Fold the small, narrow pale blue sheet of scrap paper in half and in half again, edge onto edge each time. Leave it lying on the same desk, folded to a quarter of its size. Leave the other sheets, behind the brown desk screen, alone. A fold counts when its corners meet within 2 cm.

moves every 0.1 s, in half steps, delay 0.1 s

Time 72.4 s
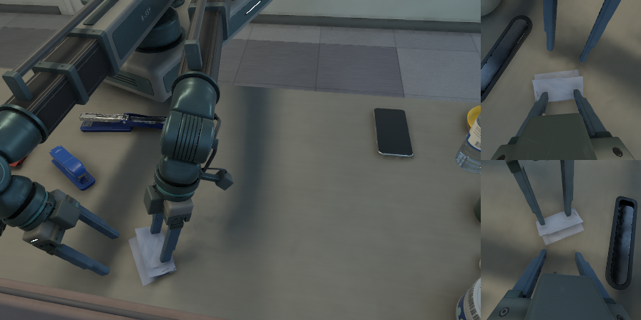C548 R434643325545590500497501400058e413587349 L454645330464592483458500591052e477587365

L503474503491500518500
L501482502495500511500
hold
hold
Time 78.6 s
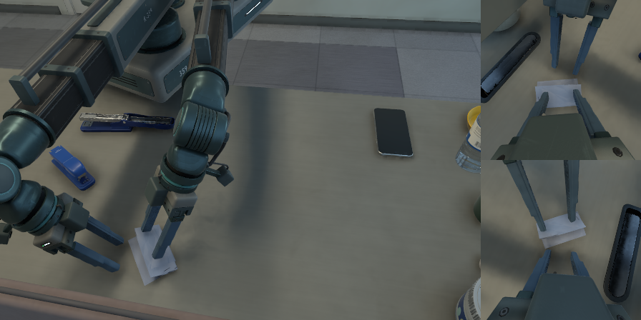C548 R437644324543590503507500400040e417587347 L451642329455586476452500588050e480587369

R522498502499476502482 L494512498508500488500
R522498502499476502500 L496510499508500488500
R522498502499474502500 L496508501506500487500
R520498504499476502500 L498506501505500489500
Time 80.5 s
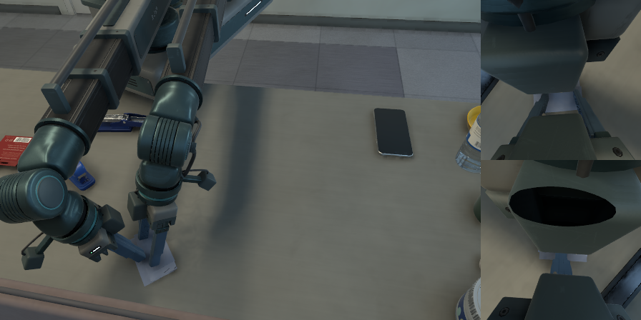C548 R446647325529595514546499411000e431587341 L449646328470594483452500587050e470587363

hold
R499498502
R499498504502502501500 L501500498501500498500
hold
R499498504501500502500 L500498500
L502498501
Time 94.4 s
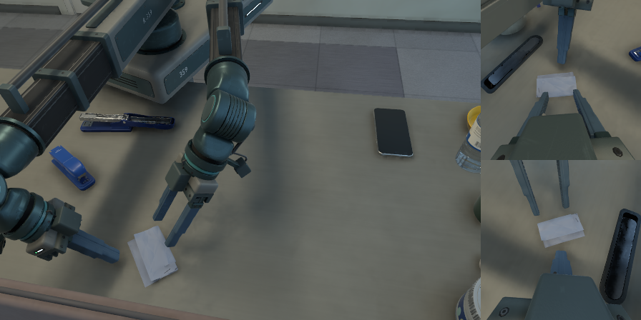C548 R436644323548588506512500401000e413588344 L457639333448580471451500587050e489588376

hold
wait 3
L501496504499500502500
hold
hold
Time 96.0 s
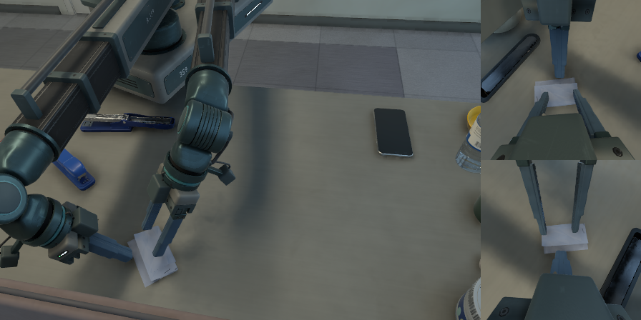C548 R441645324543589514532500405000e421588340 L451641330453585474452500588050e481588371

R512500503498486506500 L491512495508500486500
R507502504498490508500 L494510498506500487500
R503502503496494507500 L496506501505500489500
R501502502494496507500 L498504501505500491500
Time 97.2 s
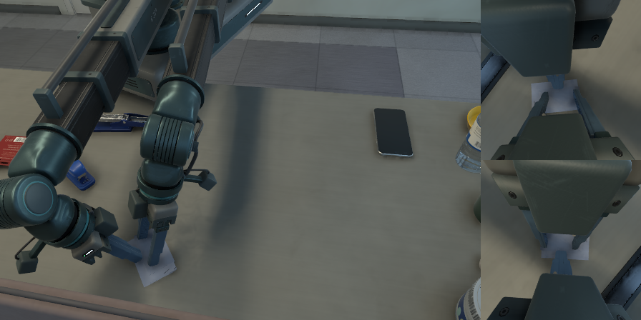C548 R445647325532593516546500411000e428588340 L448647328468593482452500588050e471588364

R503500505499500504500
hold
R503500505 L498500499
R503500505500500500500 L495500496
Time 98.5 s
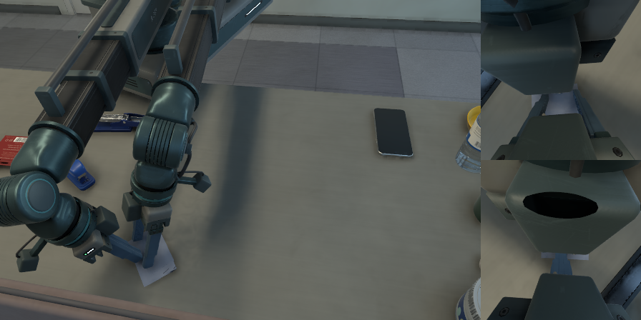C548 R445647325531594515546499411000e429588340 L446646327468593482452500588050e469588363

L507498504
L509500505
L509500505
L508500502501500498500
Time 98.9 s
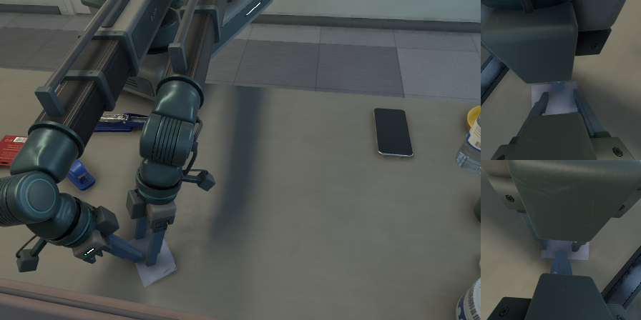C548 R445647325531594515546499411000e429588340 L448646328467593482452500588050e471588364

L504502501
hold
L502502501501500498500
hold
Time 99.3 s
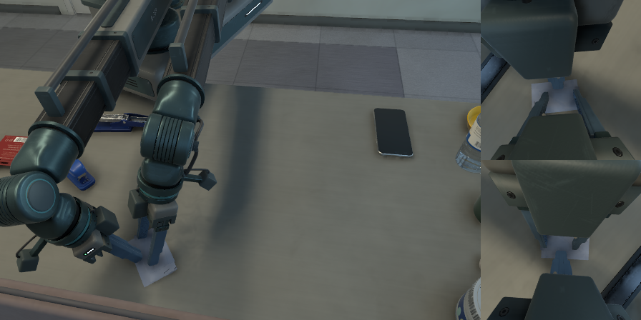C548 R445647325531594515546499411000e429588340 L448646328468593482452500588050e471588364

L498500499
L496500499
L495500496
L493500496
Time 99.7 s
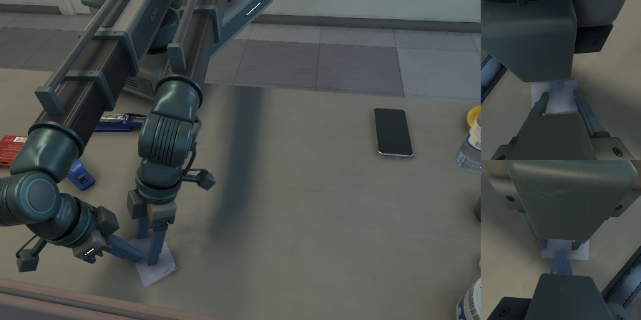C548 R445647325531594515546499411000e429588340 L448647328469593482452501588050e470588364

L493500496
L493500496
L495500496
L497500497
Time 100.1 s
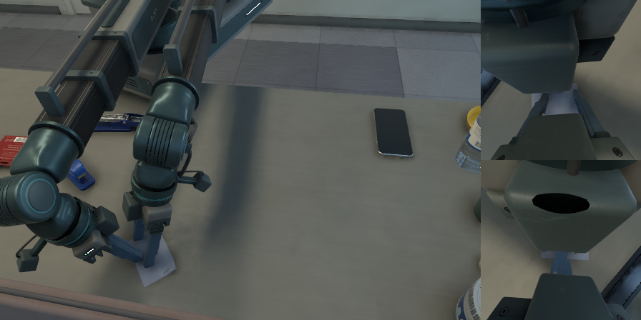C548 R445647325531594515546499411000e429588340 L446647327469593482452501588050e469588363

L499500498
hold
hold
L504498501499500502500
L506496502499500504500
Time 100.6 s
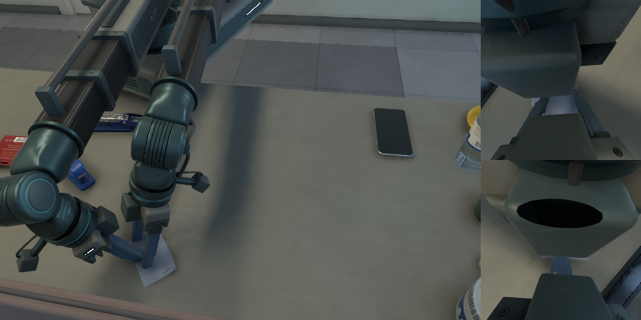C548 R445647325531594515546499411000e429588340 L446647327469593482452501588050e468588363

L509498505
L509500505
L509500505
L507502504501500498500
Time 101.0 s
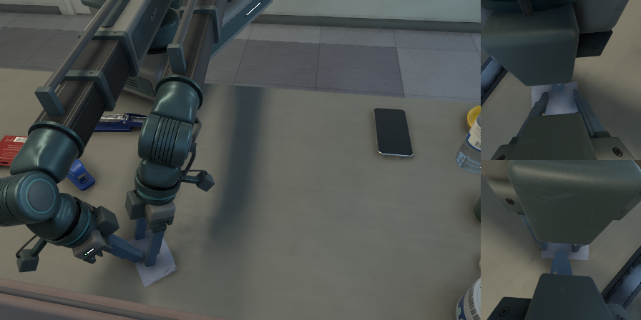C548 R445647325531594515546499411000e429588340 L447646328467593482452500588050e470588364

hold
L502502501502500499500
L502502501502500499500
L501502498501500498500
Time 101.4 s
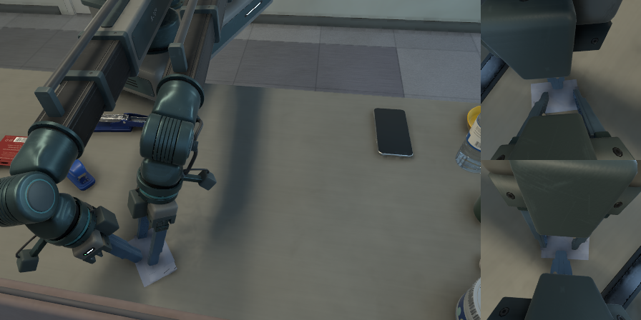C548 R445647325531594515546499411000e428588340 L448647328468593483452500588050e471588364

L499500498
L499500498
L495500496
L493500494
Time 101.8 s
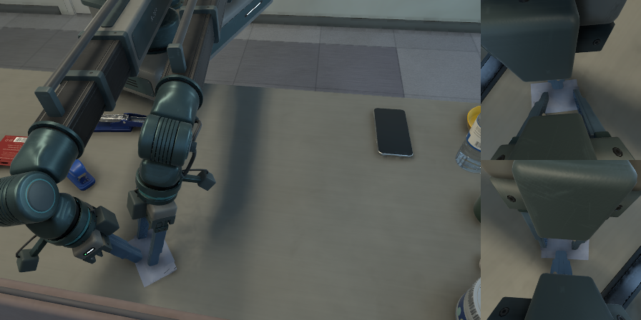C548 R445647325531594515546499411000e429588340 L448647328469594483452500588050e470588364

L491500493
hold
L493500494500500500500
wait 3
L491500493
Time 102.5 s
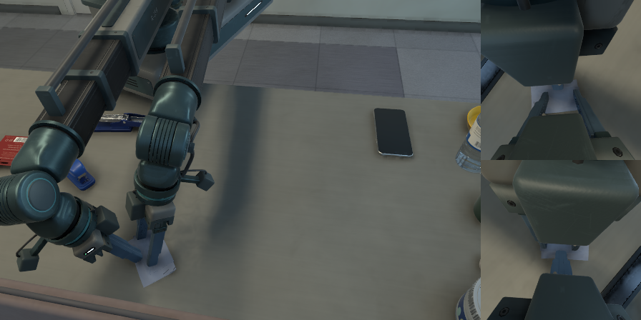C548 R445647325531594515546499411000e429588340 L448647328469594483452500588050e470588363

L491498493499500502500
L490498493
hold
L490498493
L488498492
L486498492
L486498492
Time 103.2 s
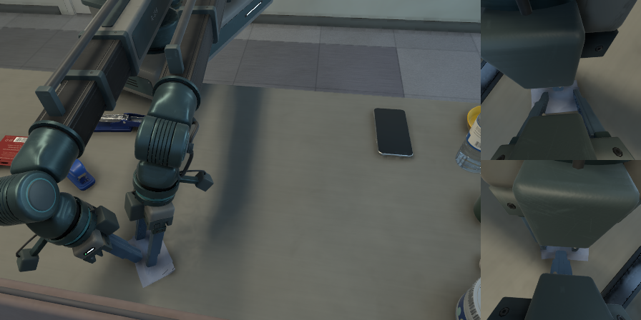C548 R445647325531594515546499411000e429588340 L447647328469594483452500588050e469588363

L486498492
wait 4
L486498492497500503500
hold
L486498492
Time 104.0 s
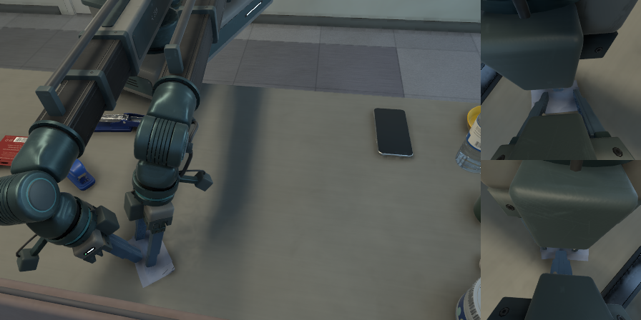C548 R445647325531594515546499411000e429588340 L447647328470594483452500587050e469588363

hold
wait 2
L491496495498500506500
L495494496496500507500
R505500505504498501500 L501490498493500510500
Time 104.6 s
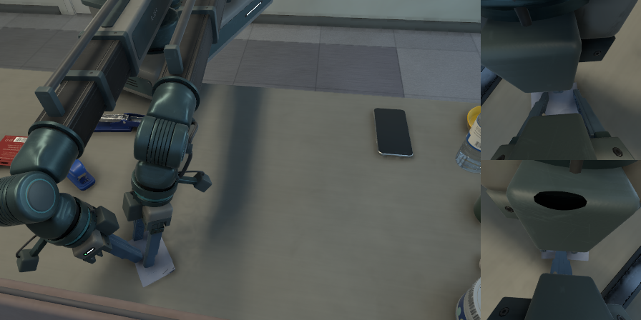C548 R445647325531594515546499411000e428588340 L446646327468593482452500588050e469588363

R502498507504500501500 L506486502492500514500
R503492505506504493500 L509482505492500514500
R503488505507508490500 L513482506492500514500
R497486503505516489500 L514480508492500512500
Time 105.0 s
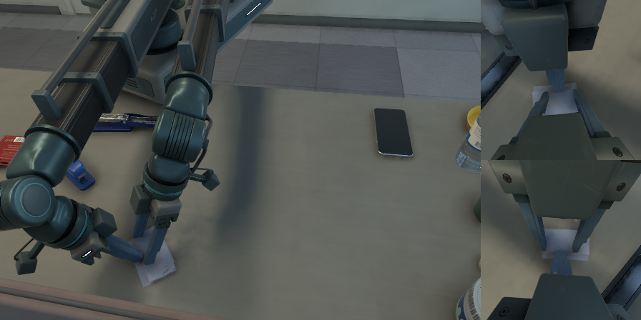C548 R445647325534592518545500411000e428588339 L447644328459588477452500588050e474588366

R489486503502522492500 L514480510493500510500
R484488500502524494500 L516482511495500509500
R480490496504526495500 L518484511495500509500
R478492496503522497500 L519486514496500507500
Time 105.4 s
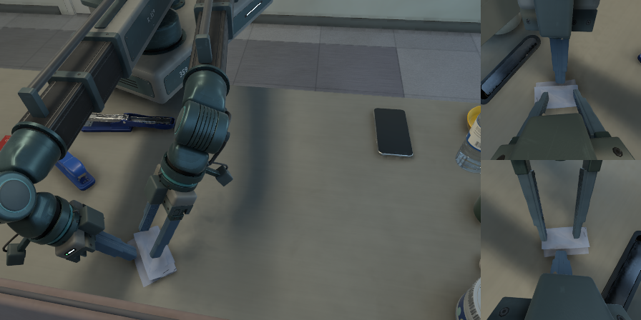C548 R442645325542590513530500405000e422588341 L451641329452584474452500588050e481588371

R478492496501518496500 L521488514496500507500
R480492496499516496500 L521488512496500507500
R482492497499514496500 L518490511
R484492498501510496500 L512490510499500504500
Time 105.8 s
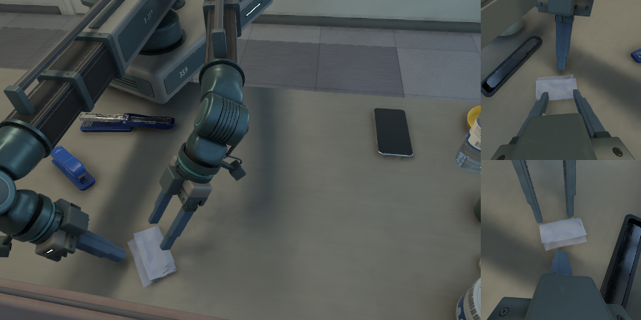C548 R438644324546588509518501402000e416588343 L455639332449581471452500588050e487588375

R488492499501508498500 L509492507
L505494504
L501496502
hold
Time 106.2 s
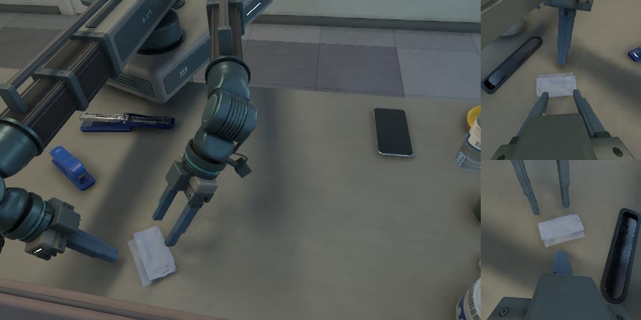C548 R436643323548588506511501401000e413588344 L457638333447580471452500588050e489588376

L499498502498500499500
hold
hold
R503496503500498500516 L495498496500500500530
R506498502500496500500 L490500491502500499500
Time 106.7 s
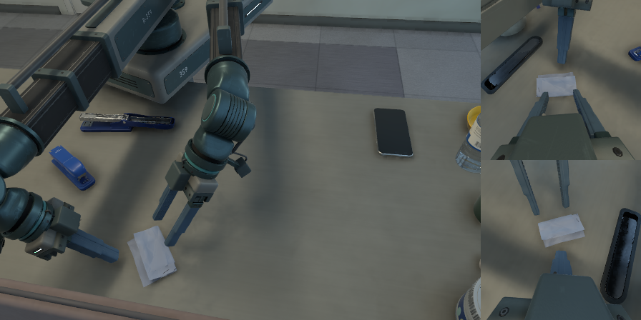C548 R436643323548588506512501401000e413588344 L457638333448580471452501588050e489588376

R510498503499494502500 L484504483503500497500
R512498503498492501500 L479506478505500495500
R513498504498490501500 L477506479505500495500
R515498504499488504500 L476506481506500493500
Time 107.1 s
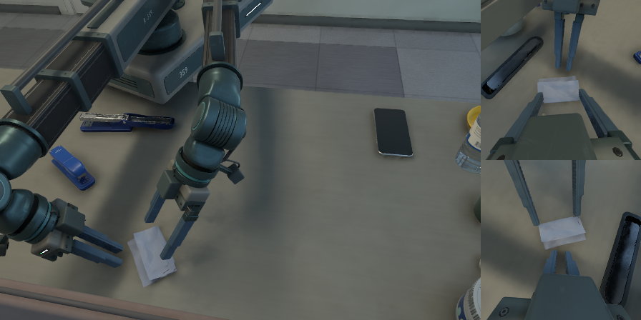C548 R438644323547588508516500401016e415588343 L453640329449582473452499588079e485588371

R515500504499486504500 L479508486505500491500
R515500506499484504500 L482510489505500491500
R517500507499482504500 L485510494507500490500
R515500504499482504500 L488510497507500490500
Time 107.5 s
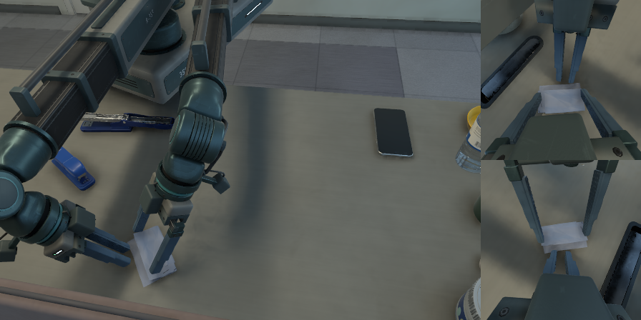C548 R441645324544589512526500403016e419588342 L449642325454586476452498588080e479588366

R514500502498482506500 L494510498506500487500
R512502501496482505500 L498510501506500487500
R510502501496484505500 L499508502505502489500
R508500502498486506500 L499506502505500489500
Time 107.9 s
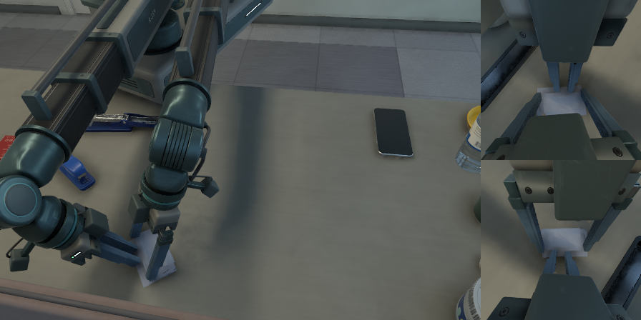C548 R444646324538591516539500408016e424588339 L447645325462591481452498588080e473588362

R506500502498490506500 L500504500505500491500
R502500501496496505500 L499502502504500493500
R500502500496498505500
hold
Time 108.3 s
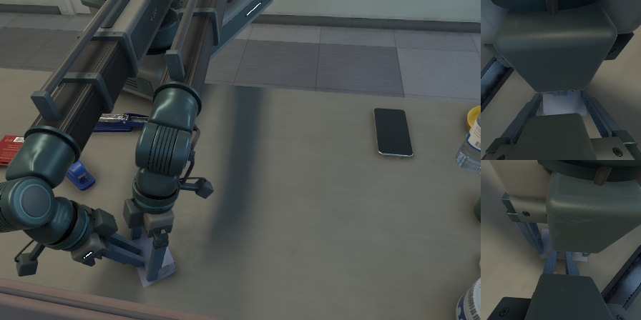C548 R445646324533593517546500411016e428588339 L447647325468593483452499588080e470588360

R502500501499500502500
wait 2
R502500499
R502500499498500501500
hold
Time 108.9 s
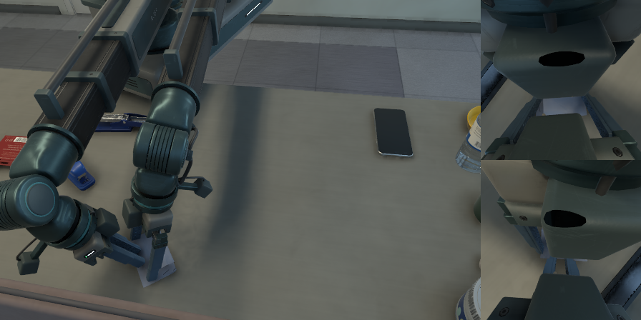C548 R445647325532593517546500411016e429588339 L447647325469593483452500588080e469588360

R502500499499500502500
L501500502
L503500503
L507500504
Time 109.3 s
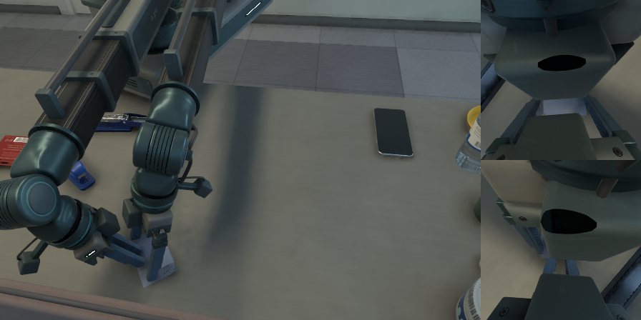C548 R445647325531594516546500411016e429588339 L447647325469594483452500588080e469588360

L509500505
L511500505
L511500505
L509500505
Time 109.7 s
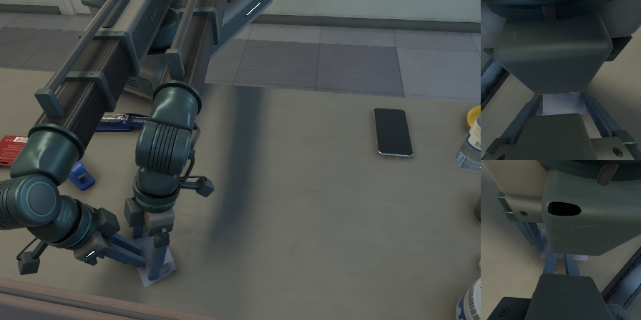C548 R445647325531594516546500411016e429588339 L448647325469593483452499588080e470588360

L509500505
hold
hold
hold
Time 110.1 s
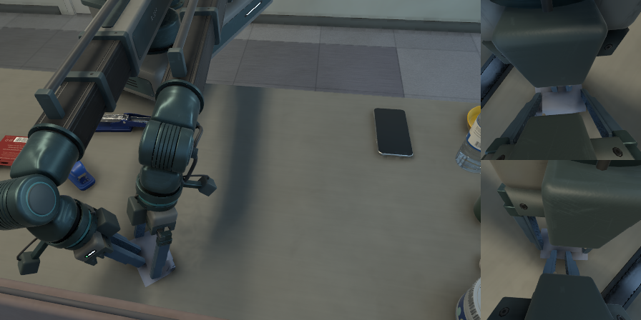C548 R445647325531594517547500411016e429588339 L448647326468593483452499588080e471588361

hold
L504496501499500504500
L502490499497500510500
R503500497 L501484498494498515500
R503498497500502500500 L500480500491498518500
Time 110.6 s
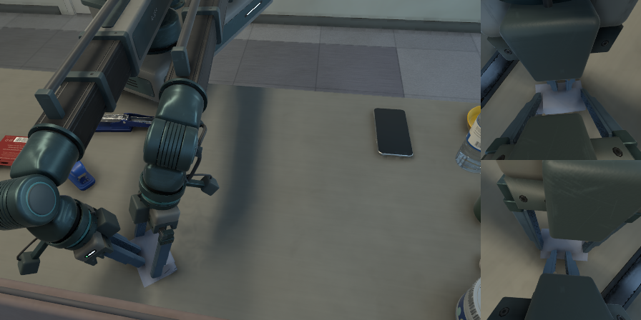C548 R445647325531594517546500411016e429588339 L449646326465592482452499588080e473588362

R502494499502508494500 L503480503491500516500
R500488500503514488500 L509480505492500514500
R493486502503520488500 L512480508492500512500
R487486503502524492500 L514478510493500510500
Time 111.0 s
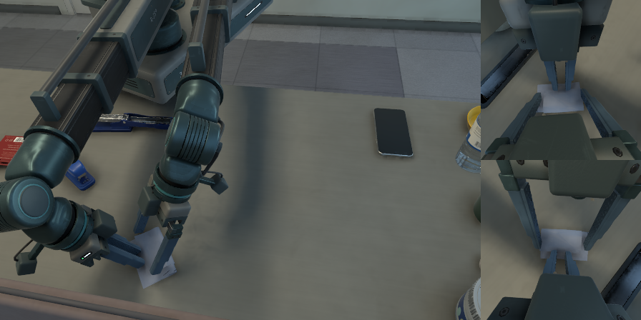C548 R445646324536592516542500409016e426588339 L450643326455586476452499588080e479588366

R483488501502524494500 L518482511495500509500
R480490498501524496500 L521486512496500507500
R480490496501522496500 L523486515496500505500
R478490498501518496500 L524488517496500505500
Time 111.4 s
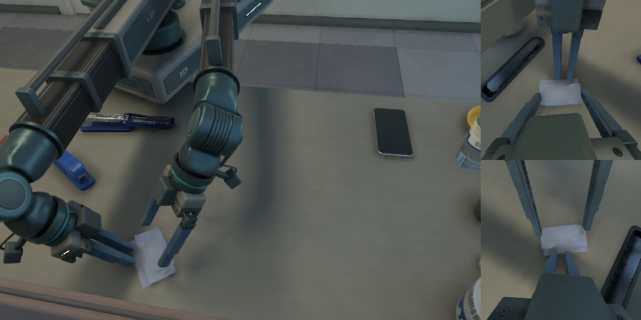C548 R442645324543590511525500403016e420588342 L453640328449582473452499588080e486588370

R478492496501514496500 L526490518498500506500
R480492496501512496500 L525490515499500504500
R484494498501508498500 L518492511
R490494499500506500500 L512494508499500502500
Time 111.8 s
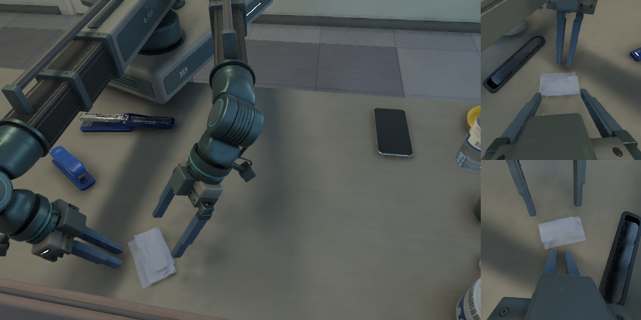C548 R437644323547588506513500401016e414588343 L459638331446579472452498588080e492588374

hold
R498496501 L501496502
hold
hold
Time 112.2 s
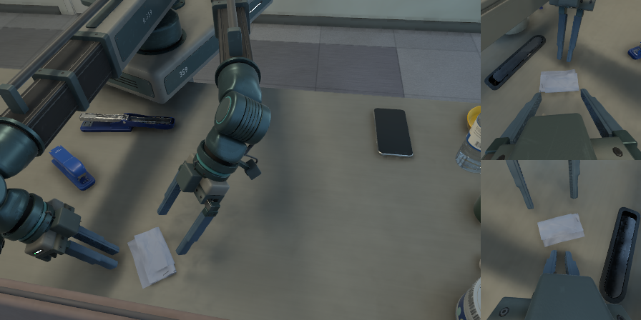C548 R436644323547588505511500401016e413588344 L460638332445579472452498588080e494588375

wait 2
R502490501 L499492502
R502478501e499484498 L499480502e498484499
R499462502e496468499 L501462502e500468500
R499448502e494458498 L501448502e502458501
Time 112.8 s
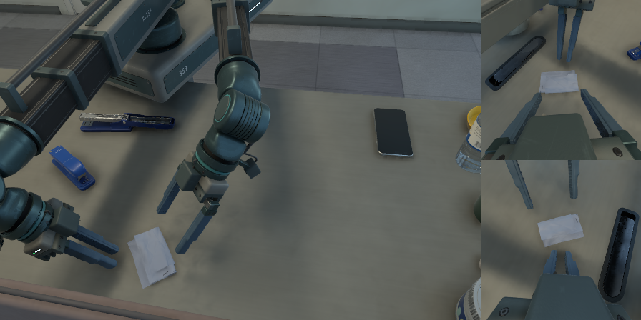C548 R436643322547588505511500401016e413587344 L460637332445579472452498588080e494587375

R499440502e492454498 L499440502e503454503
R499438502500500500500e492456498 L499440502e503456503
R499442502e494456498 L499446502e502456501
R501454502e504456501 L500456500e495456496
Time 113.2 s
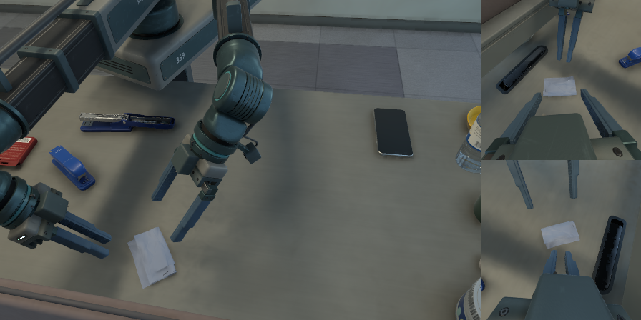C548 R436633322548587505511500401016e412577343 L460627332444578471452498588080e494577375

R501472502e506472500 L499474502e493472496
hold
L501498502
hold
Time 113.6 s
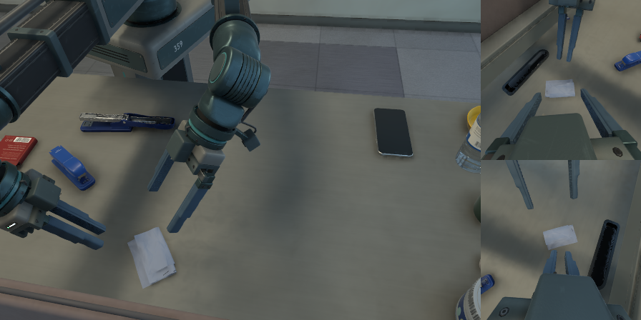C548 R436626323547588505511500401016e413571344 L460620332445579472452498588080e494571375

hold
R497496503500502500540 L509498507501500498500
R495496503499502502540 L518500511501500496500
R493498504499504502540 L526502518502500494500
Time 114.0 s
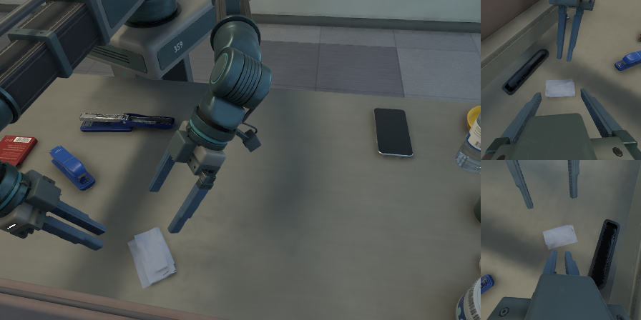C548 R435626323548588505510500401016e412571344 L461621332445579472452498588080e494571375

R491498504499506502540 L531504521502500494500
R488500505499506504540 L537506523502500494500
R490500506499506504540 L539506523504500493500
R490498506499506504533 L539506523504500493500
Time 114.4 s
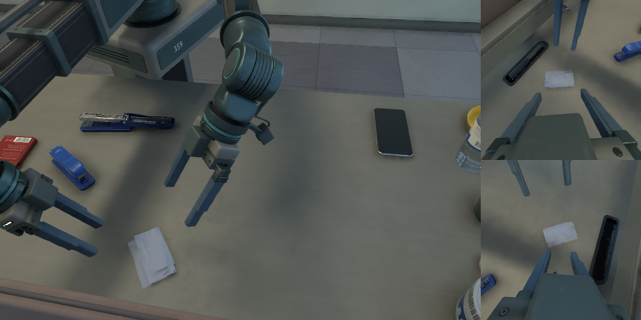C548 R433627323546589503507500400047e412571345 L468622336449581473452499588080e498571378

R490498506499506502500 L534504520502500494500
R491498504499506502500 L528504518502500494500
R493498502499504502500 L521504514
R497498503 L512500508
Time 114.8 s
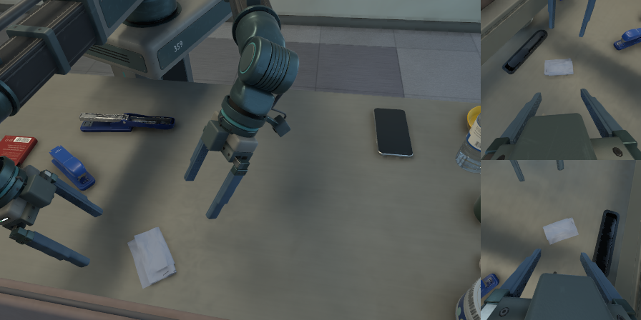C548 R431627324544590501502500400080e411571348 L475624340453584474452499588080e502571381

hold
hold
hold
hold
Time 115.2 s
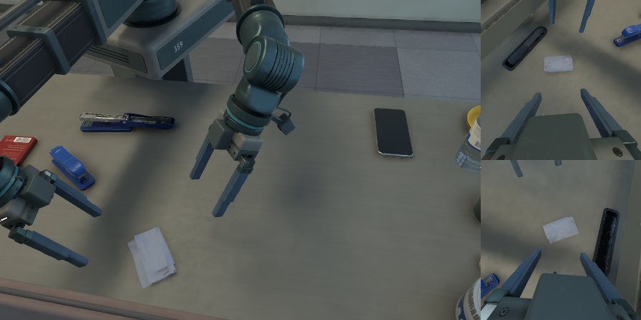C548 R431627324544590500501500400080e411571348 L477624341453585475452499588080e504571382

hold
hold
hold
hold
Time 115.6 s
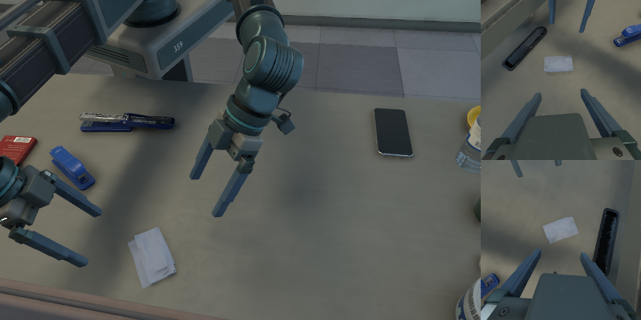C548 R431627324544590500501500400080e411571348 L477624341453585475452499588080e503571382

hold
hold
hold
hold
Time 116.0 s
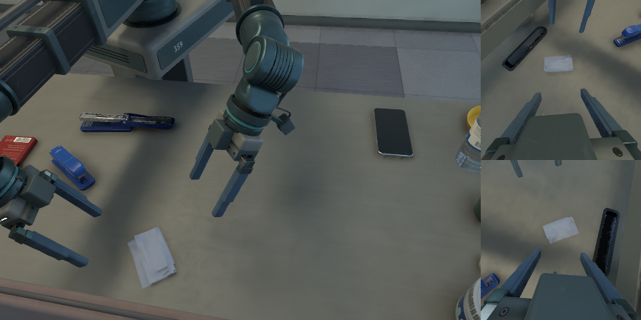C548 R431627324544590500501500400080e411571348 L477624341453585475452499588080e503571382

done
